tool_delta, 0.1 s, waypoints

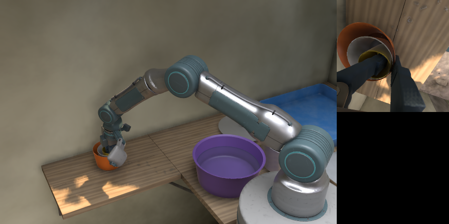R -220 1048 1338, -6 99 11, 47 13 -87, 12. Base. Camera 1906, 0 52 85, 100 0 0

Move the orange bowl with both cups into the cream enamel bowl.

R502498475500500500488 B500500500
